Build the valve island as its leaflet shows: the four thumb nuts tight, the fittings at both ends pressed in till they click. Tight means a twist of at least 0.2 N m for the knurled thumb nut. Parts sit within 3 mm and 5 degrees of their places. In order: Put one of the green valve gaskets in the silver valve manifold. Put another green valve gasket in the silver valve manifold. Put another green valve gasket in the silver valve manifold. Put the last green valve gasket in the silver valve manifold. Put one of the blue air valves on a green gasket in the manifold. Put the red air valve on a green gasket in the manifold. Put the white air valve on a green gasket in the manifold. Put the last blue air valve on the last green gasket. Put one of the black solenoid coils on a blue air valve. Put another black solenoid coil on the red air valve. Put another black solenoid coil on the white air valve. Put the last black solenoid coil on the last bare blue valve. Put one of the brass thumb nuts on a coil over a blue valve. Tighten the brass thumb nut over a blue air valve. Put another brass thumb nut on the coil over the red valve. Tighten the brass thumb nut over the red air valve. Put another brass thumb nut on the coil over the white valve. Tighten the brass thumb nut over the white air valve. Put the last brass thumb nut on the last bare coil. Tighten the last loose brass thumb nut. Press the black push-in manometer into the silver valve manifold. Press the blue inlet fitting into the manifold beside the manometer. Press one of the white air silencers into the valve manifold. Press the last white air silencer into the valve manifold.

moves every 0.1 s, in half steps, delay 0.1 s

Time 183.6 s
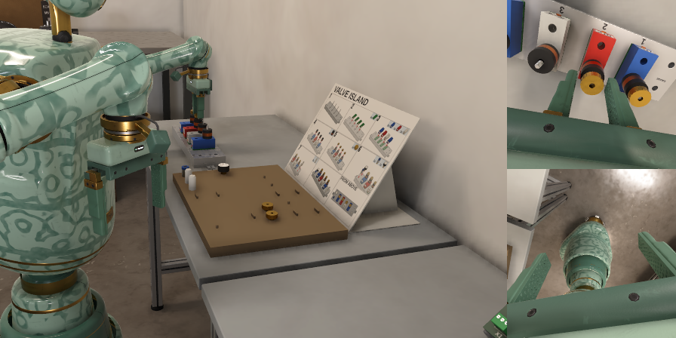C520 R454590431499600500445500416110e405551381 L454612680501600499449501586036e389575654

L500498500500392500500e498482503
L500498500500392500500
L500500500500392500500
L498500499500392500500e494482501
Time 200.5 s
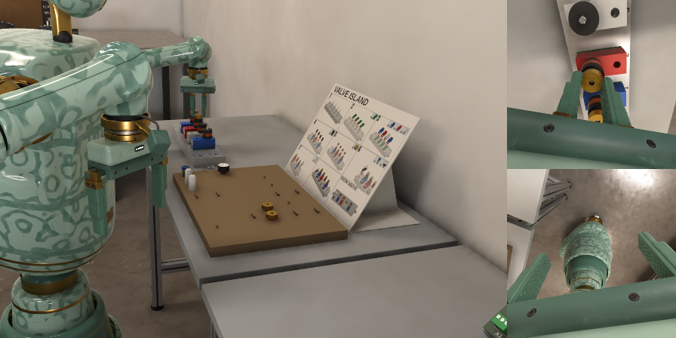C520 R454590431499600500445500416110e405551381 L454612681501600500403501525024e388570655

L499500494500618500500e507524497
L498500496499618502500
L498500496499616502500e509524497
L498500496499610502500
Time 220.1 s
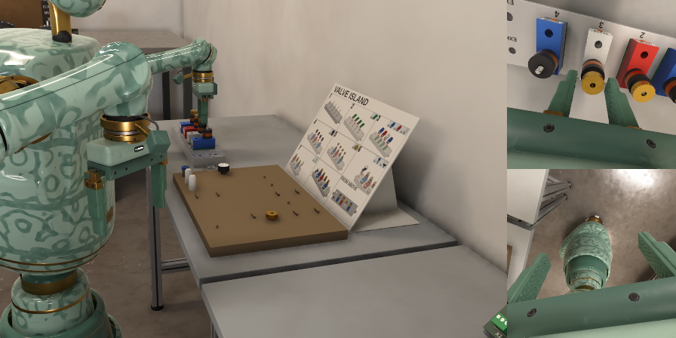C520 R454590431499600500445500416110e405551381 L459612665501600499450501587035e389571655

L498500499500392500500
L498500499500392500500e496480502
L500500500500392500500
L500498500500394500500e499484502
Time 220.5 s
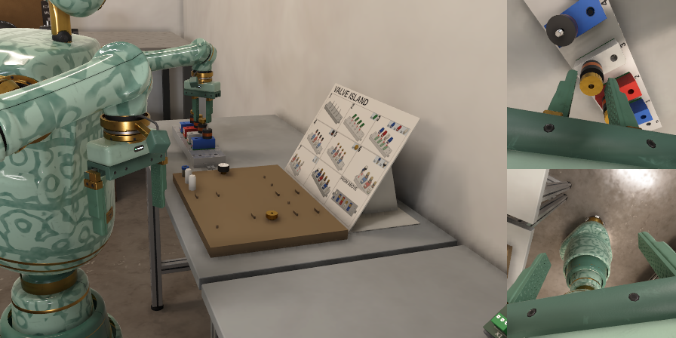C520 R454590431499600500445500416110e405551381 L459611665501600499405501532035e388568655

L500498500500394500500
L500500500500392500500e500486500
L500500500500392500500
L500498500500392500500
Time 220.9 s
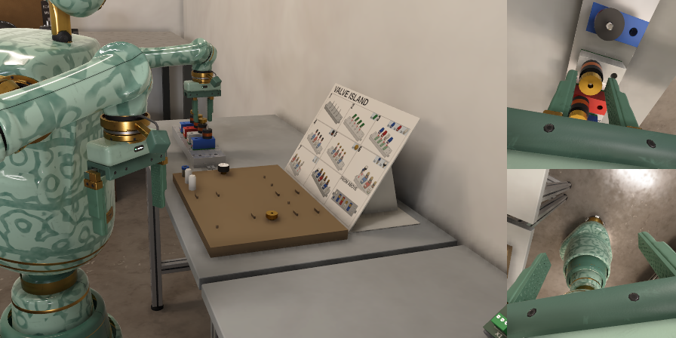C520 R454590431499600500445500416110e405551381 L459611665501600500412501452035e388565655

L498498499499392502500e497484501
L498500499500392500500
L499500502500392500500e500488500
L499498502500392500500
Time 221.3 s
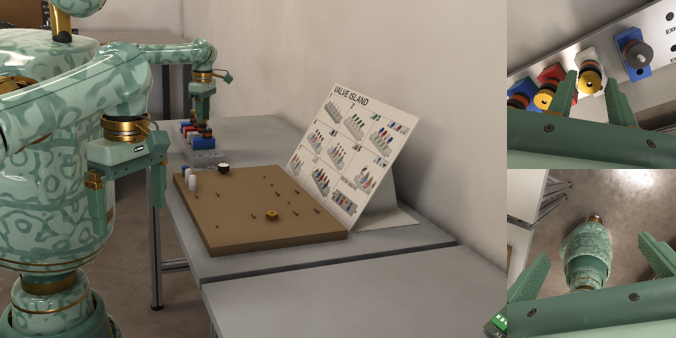C520 R454590431499600500445500416110e405551381 L459611665501600500486500401035e388560655

L500498500498392499500e500486500
L498500499500392500500
L497500501500392500500e500486500
L500500500500394500500
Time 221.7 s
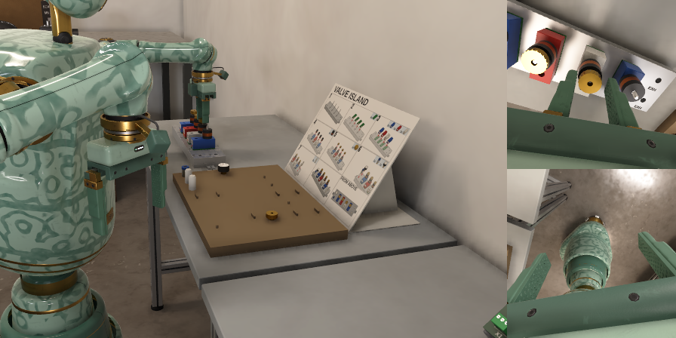C520 R454590431499600500445500416110e405551381 L459611665500600500564500423035e387556655

L500500500500398500500
L500498500500422500500e500492500
L500498500498452499464
L500500500498478499500
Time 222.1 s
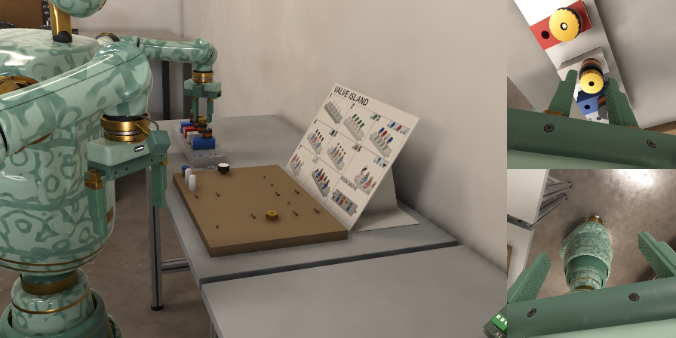C520 R454590431499600500445500416110e405551381 L459611665500600500598500479034e388554655

L500500500500494500500
hold
hold
hold
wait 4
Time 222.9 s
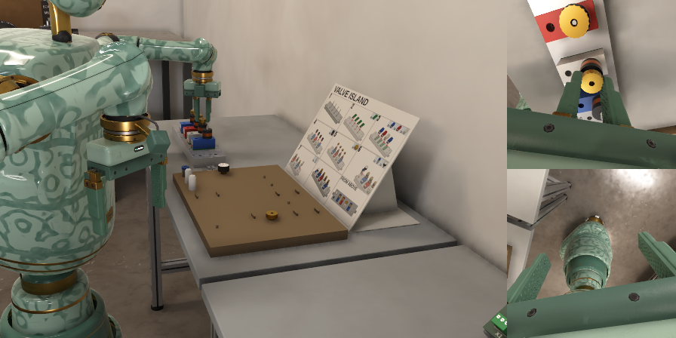C520 R454590431499600500445500416110e405551381 L459611665500600500599500485024e388554655

L499500502500548500500
L499500502501596498500e496514499
L499498502501612498500
L502498501500614500500e502520501
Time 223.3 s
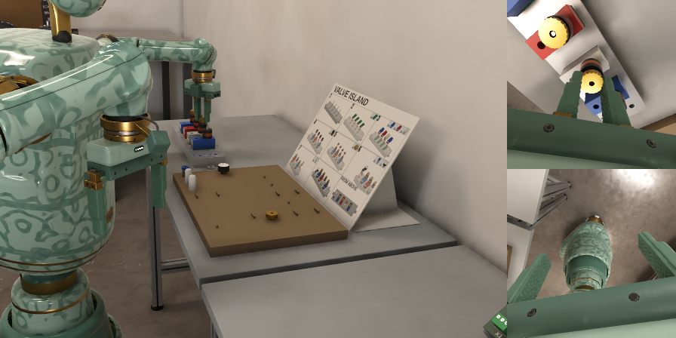C520 R454590431499600500445500416110e405551381 L459611665501600500581499442024e387555655

L502498501500614500500
L502498501501614498500e500518500
L502498501501614498500
L501498498500614500500e500518500
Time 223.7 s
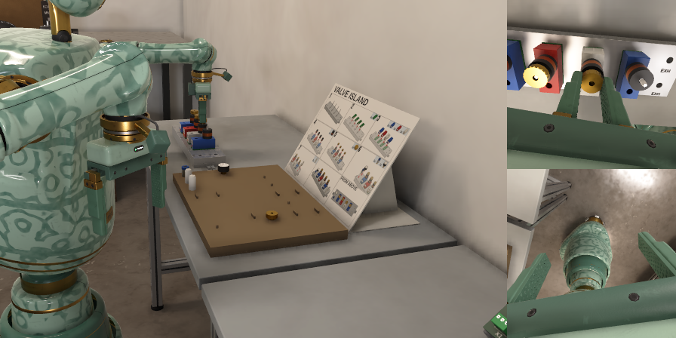C520 R454590431499600500445500416110e405551381 L459611665501600500497500400024e387560655

L501498498501614498500
L501498498501614498500e498518499
L501498498500614500500
L501498498500614500500e503520499
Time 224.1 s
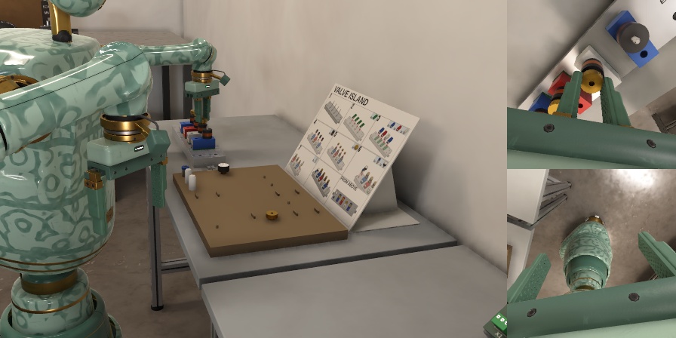C520 R454590431499600500445500416110e405551381 L459611665501600500421500438024e388563655

L501498498500614500500
Re500500500 L501498496500614500500e503522499
L501498496500614500500
L499498497500614500500e504518498
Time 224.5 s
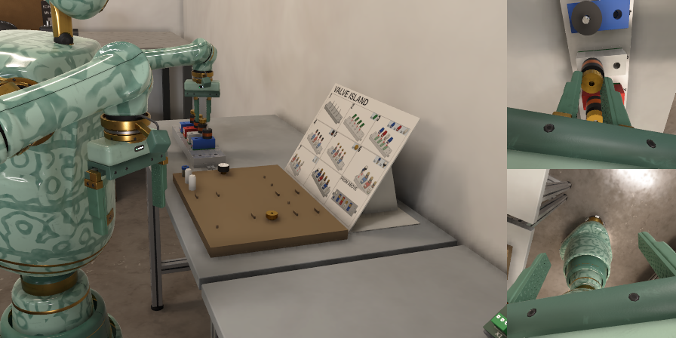C520 R454590431499600500445500416110e405552381 L459611665501600500400501509024e388567655

L498500496500616500500
L498498496500614500500e502522497
L498498496500614500500
L498498496500614500500e505526496
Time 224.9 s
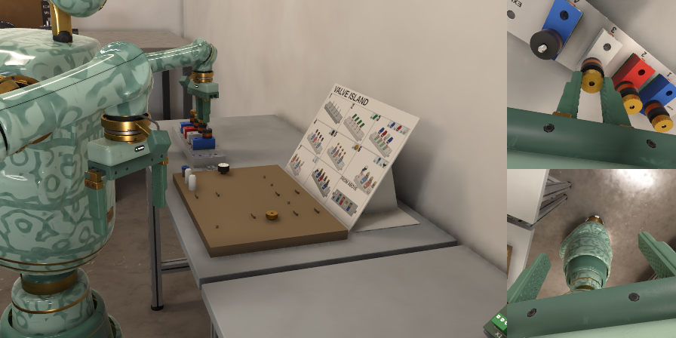C520 R454590431499600500445500416110e405551381 L460612665501600500453501588024e389572655

L497498498500614500500
L497500498500608500500e508526496
L497500498500582500500
L497498498500550500512
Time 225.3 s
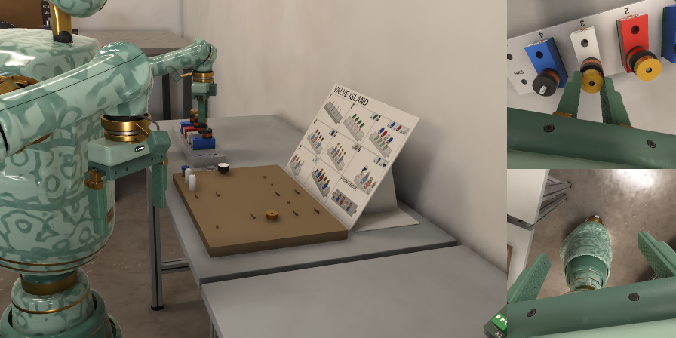C520 R454590431499600500445500416110e405551381 L460612665501600499528500596024e391577654

L496498499500522500500
L496498499500506500500
L500500500
L500502500500492500500
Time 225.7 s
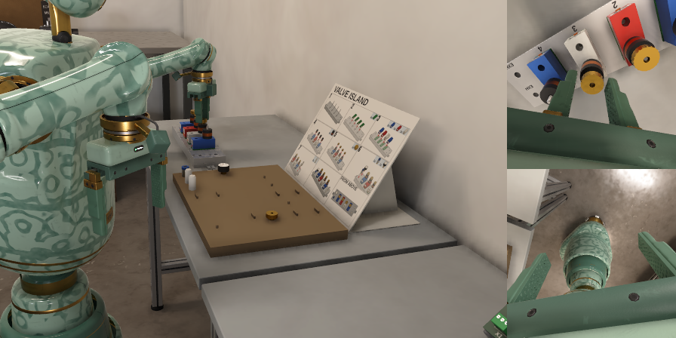C520 R454590431499600500445500416110e405551381 L459612665501600499537500593036e391577654

L500500500500450500500e499492502
L500498500500406500500
L500498500500386500500e497474505
L498500499500384500500
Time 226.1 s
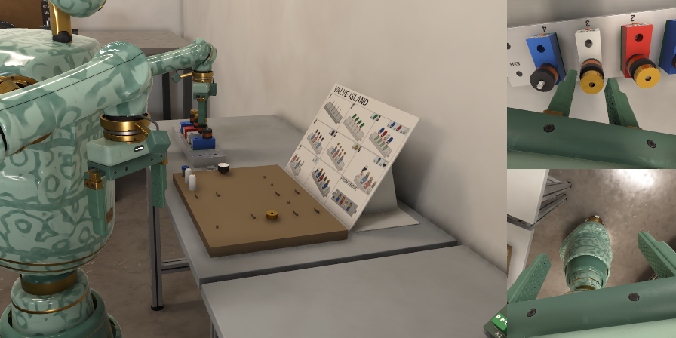C520 R454590431499600500445500416110e405551381 L459612665501600500479501598036e390574654

L500500500500384500500e493480503
L500498500500384500500
L500498500500384500500e496480502
L500500500500384500500
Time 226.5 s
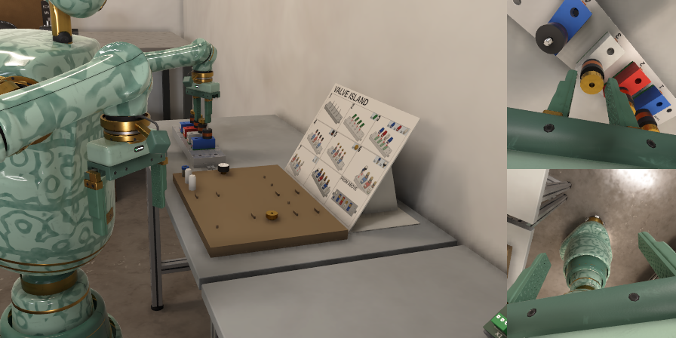C520 R454590431499600500445500416110e405551381 L459612665501600500411501545036e389569655

L499500502500384500500e496482502
L497498501500384500500
L500498500500384500500e494484501
L501498498500384500500
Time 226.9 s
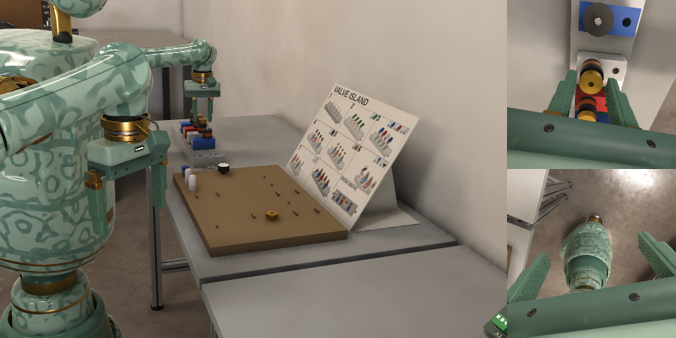C520 R454590431499600500445500416110e405551381 L459611665501600500405501469036e388565655

L500500500500384500500e497484501
L498500499500384500500
L498498499500384500500e497484501
L500498500500384500500
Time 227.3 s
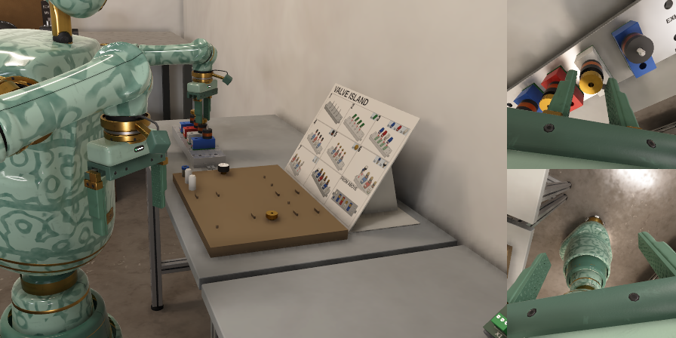C520 R454590431499600500445500416110e405551381 L459611665501600500465501406036e388562655

L499500502498384499500e500484500
L500500500498384499500
L500498500500382500500e500486500
L498498499500384500500
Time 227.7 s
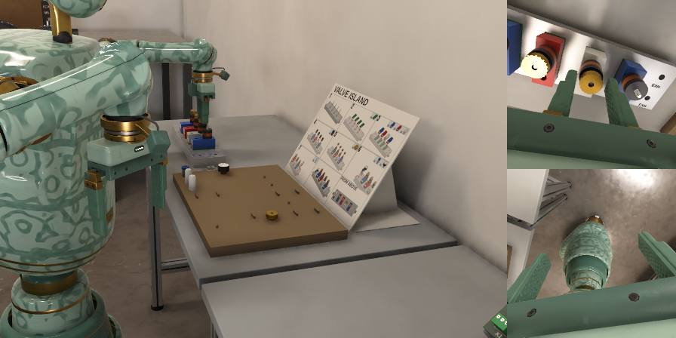C520 R454590431499600500445500416110e405551381 L459611665500600500560500420036e388557655

L498500499501384498500e498484499
L498500499500384500500
L500500500500384500500e500488500
L500500500500390500500
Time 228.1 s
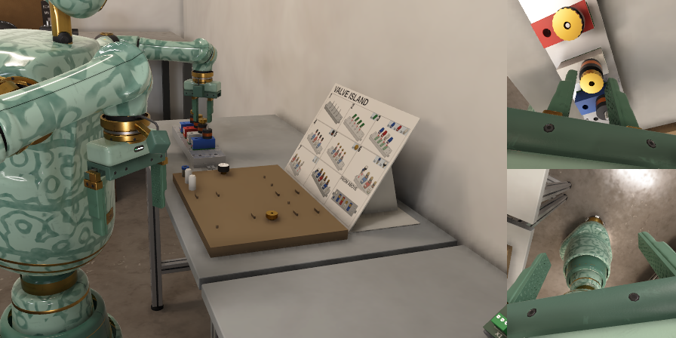C520 R454590431499600500445500416110e405551381 L459611665500600500600500497036e388553655

L500498500498418499500
L500498500498450499464
L500500500500476500500
hold
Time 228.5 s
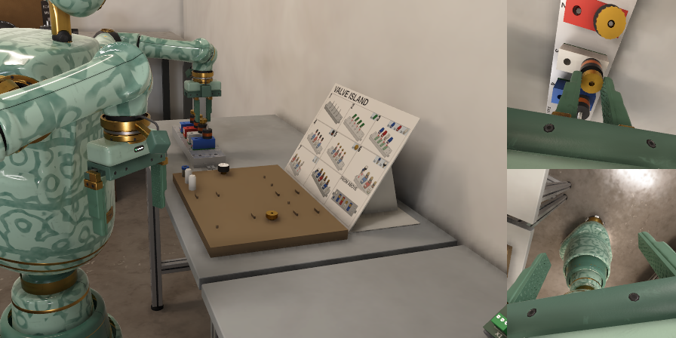C520 R454590431499600500445500416110e405551381 L460611665501600500592500539024e388551655

hold
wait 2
L499500502500550500500e497514501
L499500502500600500500
L499500502501616498500e497520501
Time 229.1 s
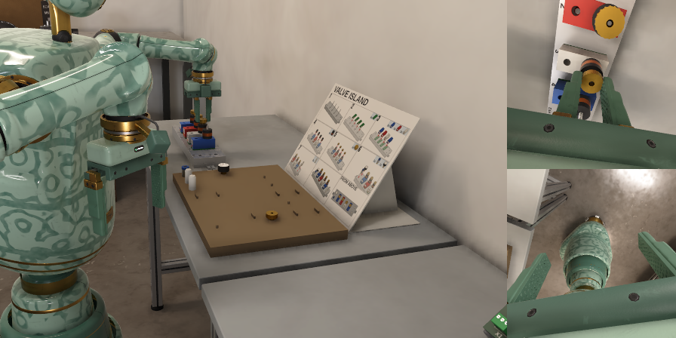C520 R454590431499600500445500416110e405551381 L459611665500600500599500515024e388553655

L500500500501616498500
L500500500500616500500e500514500
L500500500500616500500
L500500500500616500500e500520500
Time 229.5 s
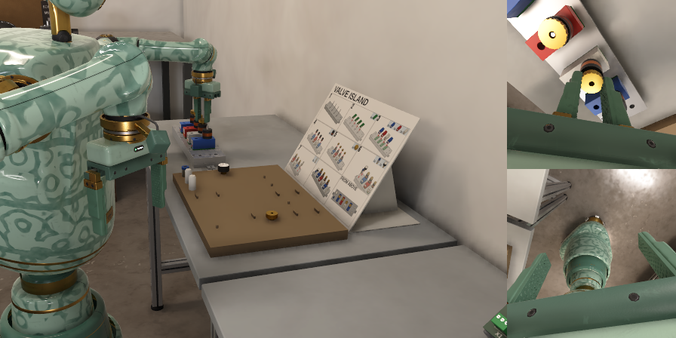C520 R454590431499600500445500416110e405551381 L459611665501600500574500432024e387556655

L500500500500616500500
L500500500500616500500e502518501
L500500500500616500500
L501500498500616500500e504518501
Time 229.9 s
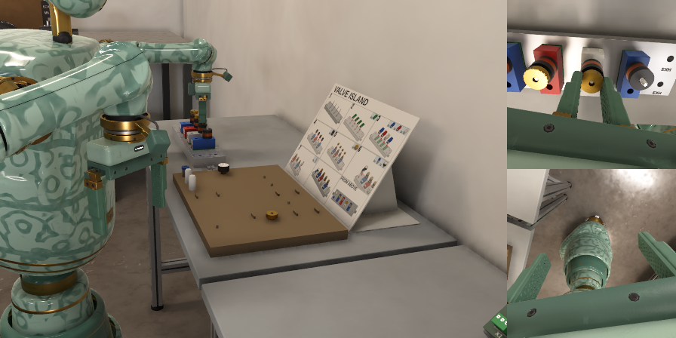C520 R454590431499600500445500416110e405550381 L459611665501600500494500400024e387560655

L501500498500618500500
L501500498500618500500e500522500
L501500498500616500500
L501500498500616500500e500516500
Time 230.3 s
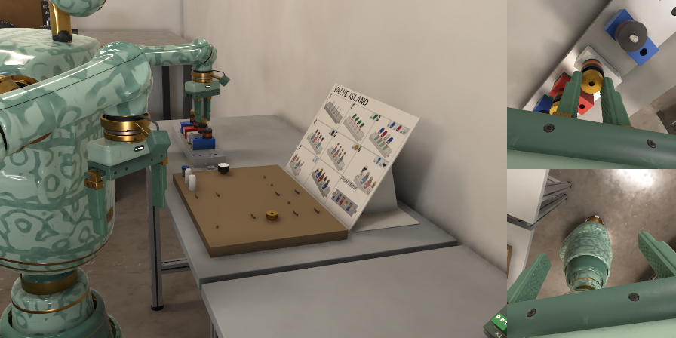C520 R454590431499600500445500416110e405551381 L459612665501600500418500442024e388564655

L499500497500616500500
L499500497500616500500e501524496
L499500497500616500500
L499500497500618500500e504520498
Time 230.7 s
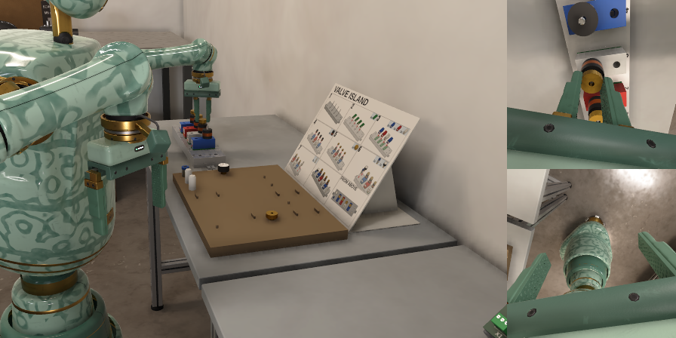C520 R454590431499600500445500416110e405551381 L459612665501600500404501527024e389568655

L499500497500616500500
L499500497500616500500e502524497
L497500498500616500500
L497500498500616500500e503528495
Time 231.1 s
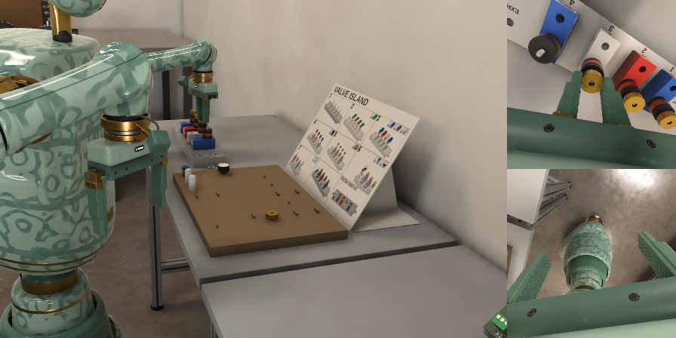C520 R454590431499600500445500416110e405551381 L460612665501600500460501592024e389573654

L497500498500610500500
L498500499500582500500e505520496
L498500499500550500512
L498500499500524500500
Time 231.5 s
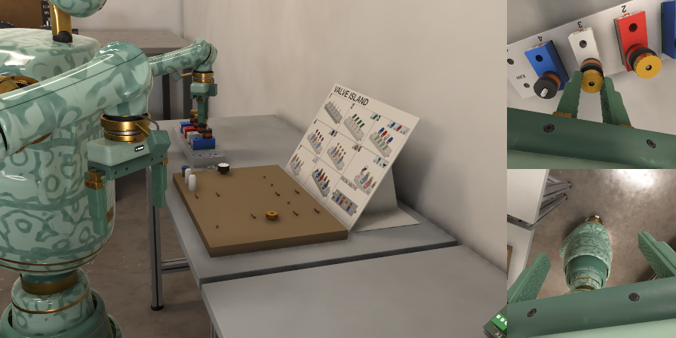C520 R454590431499600500445500416110e405551381 L460612665501600499530500595024e391577654

hold
hold
L500498500500490500500
L499498502500450500500e494492501
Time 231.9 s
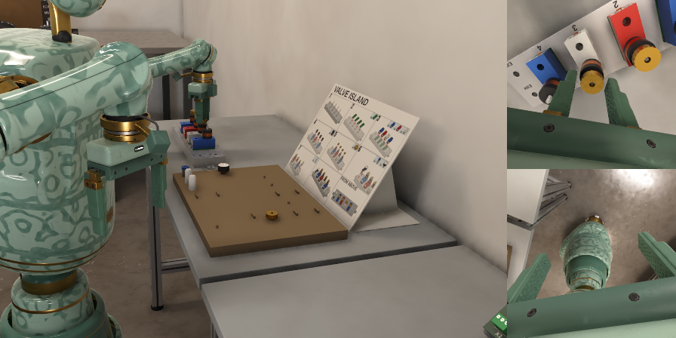C520 R454590431499600500445500416110e405551381 L459612665501600499535500594036e391577654

L499500502500406500500
L498500499500388500500e491478503
L498498499500384500500
L500498500500384500500e493480503
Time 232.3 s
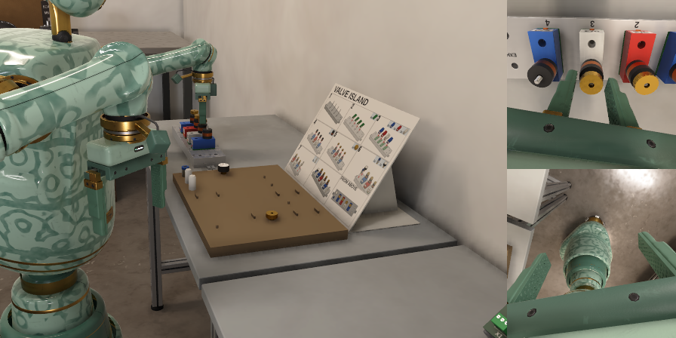C520 R454590431499600500445500416110e405551381 L459612665501600499467501594036e389572655

L500500500500384500500
L500500500500384500500e496482502
L500498500500384500500
L500498500500384500500e496480502
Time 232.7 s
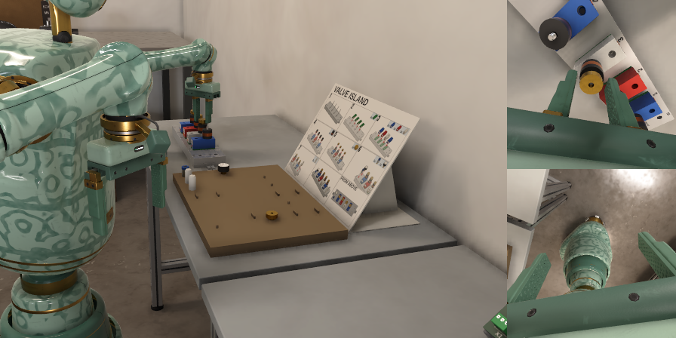C520 R454590431499600500445500416110e405551381 L459612665501600500406501533036e388568655

L500500500500384500500
L500500500500384500500e497484501
L498500499500384500500
L500498500500384500500e497484501
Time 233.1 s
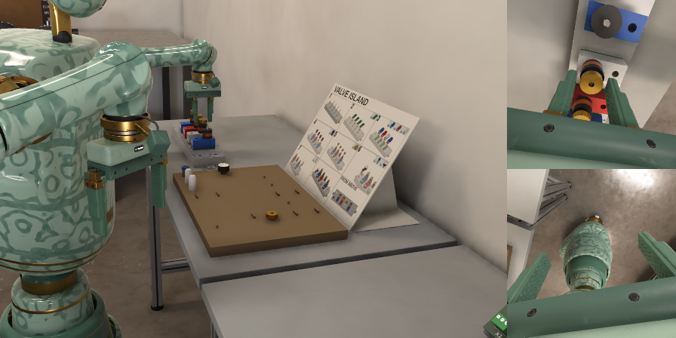C520 R454590431499600500445500416110e405551381 L459612665501600500415501447036e388563655

L500498500500384500500
L500500500500382500500e502484501
L498500499500382500500
L498498499498384499500e496484499
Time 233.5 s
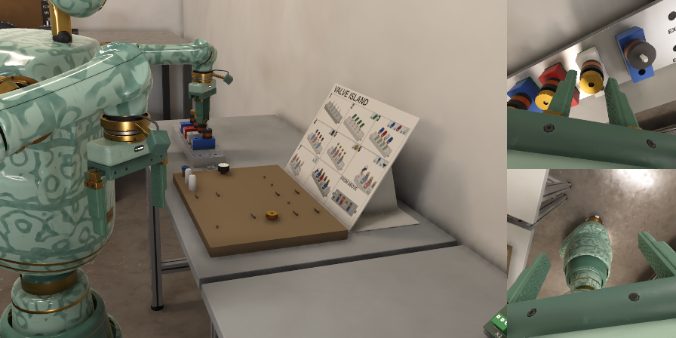C520 R454590431499600500445500416110e405551381 L459612665501600500488500401036e388559656

L498500499498384499500
L500500500500384500500e500486500
L500498500500384500500
L500498500500382500500e500488500
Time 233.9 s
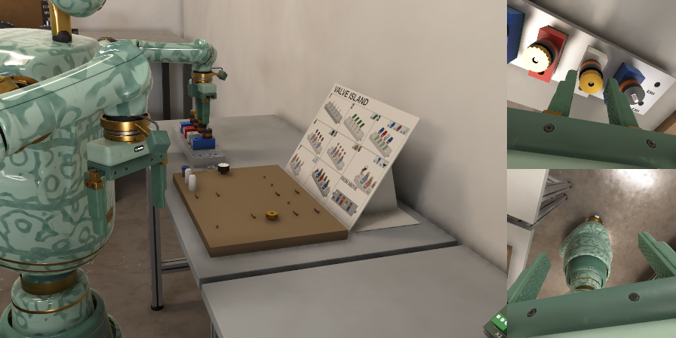C520 R454590431499600500445500416110e405551381 L459612665501600500569500428036e388556655

L497500501500384500500
L500500500500384500500
L500500500500390500500e503486499
L500498500501418498500
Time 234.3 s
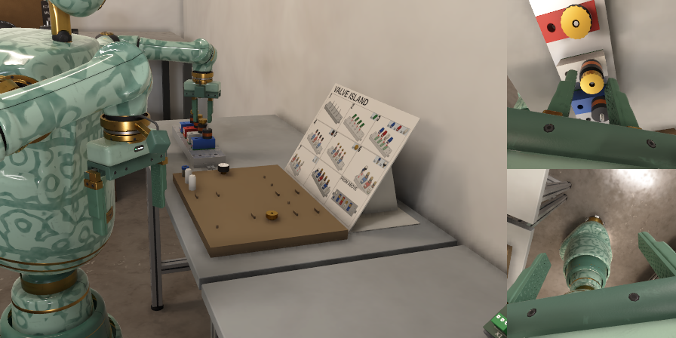C520 R454590431499600500445500416110e405551381 L459612665500600500600500498036e388553655

L500498500501450498464
L498500499500476500500
hold
hold
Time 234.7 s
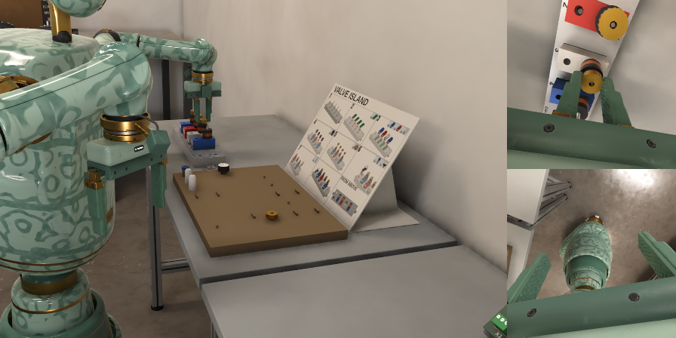C520 R454590431499600500445500416110e405551381 L459611665501600501591499541024e388551655

hold
hold
L500500500500546500500
L500500500500592500500e497516501
L500500500500608500500
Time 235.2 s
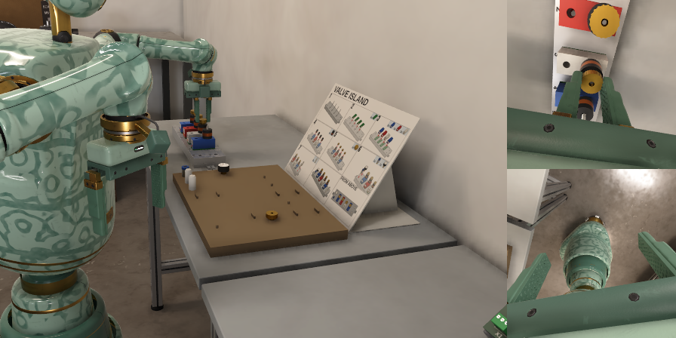C520 R454590431499600500445500416110e405551381 L459611665501600501600499508024e388553655

L500500500500608500500e497518501
L500500500500608500500
L500500500500608500500e502516501
L500500500500608500500
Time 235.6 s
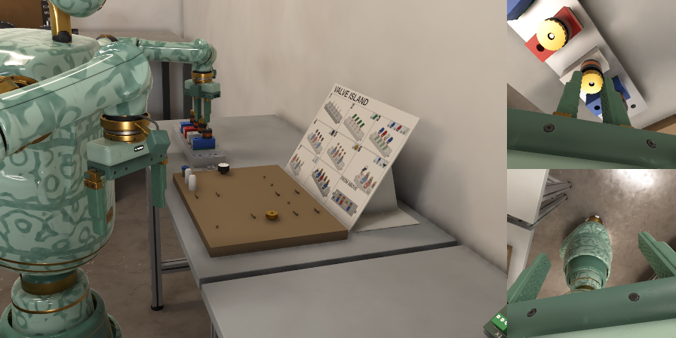C520 R454590431499600500445500416110e405551381 L459612665501600500580499440024e387555655

L500500500500608500500e500516500
L500500500502606501500
L500500500502608501500e500518500
L500500500500608500500
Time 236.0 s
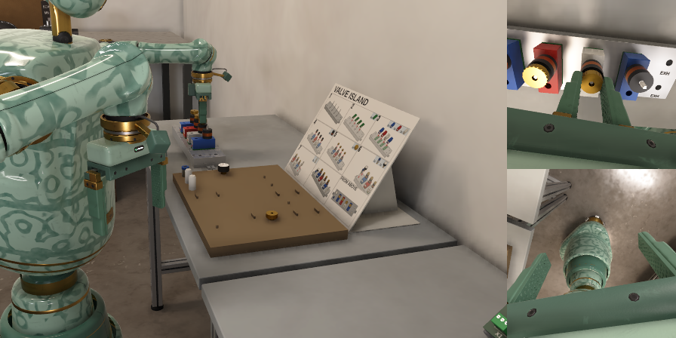C520 R454590431499600500445500416110e405551381 L459612665501600500500500400024e387560655

L501500498500608500500e500516500
L501500498500608500500
L501500498500608500500e504516501
L501500498500608500500
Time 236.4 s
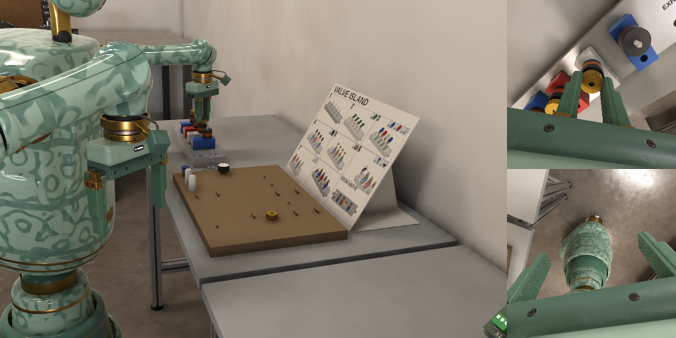C520 R454590431499600500445500416110e405551381 L459612665501600500426501432024e388563655

L499500497500608500500e502520501
L499500497500606500500
L499500497500606500500e502520497
L499500497500608500500
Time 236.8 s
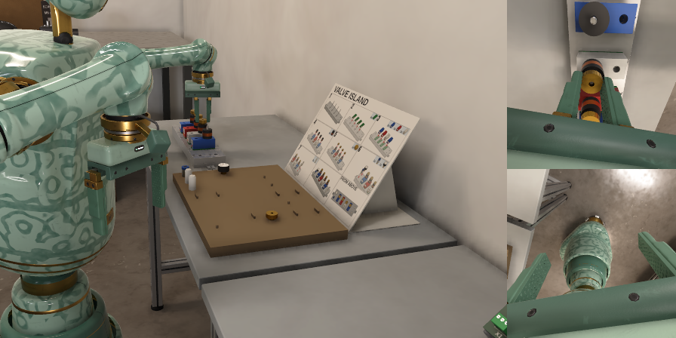C520 R454590431499600500445500416110e405552381 L459612665501600500400501498024e388566655

L499500497500608500500e504520498
L499500497500608500500
L499500497500608500500e502522497
L498500499500608500500
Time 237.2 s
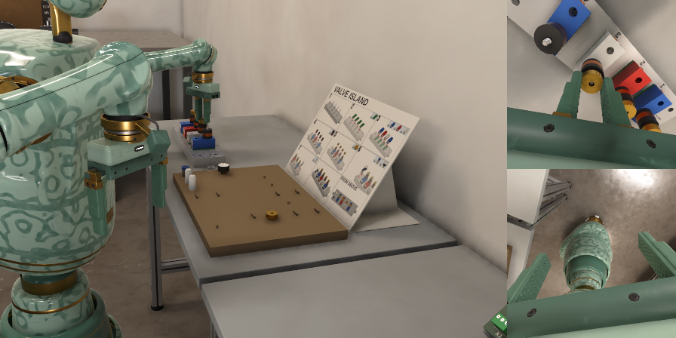C520 R454590431499600500445500416110e405551381 L459612665501600500439501579024e389571655

L498500499500608500500e502520497
L498500499500606500500
L498500499500602500500e505524496
L498500499500578500500
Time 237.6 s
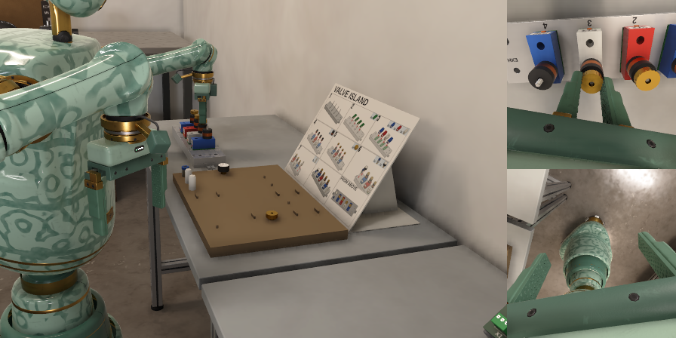C520 R454590431499600500445500416110e405551381 L459612665500600499515500599024e390575654

L498500499500548500512
L498500499500522500500
hold
hold
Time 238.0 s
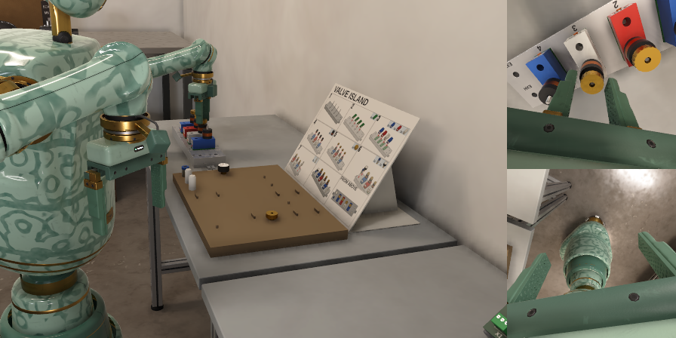C520 R454590431499600500445500416110e405551381 L459612665500600500537500593036e390577654

L500498500500492500500
L500498500500454500500e497496501
L500500500500412500500
L500500500500394500500e493482503
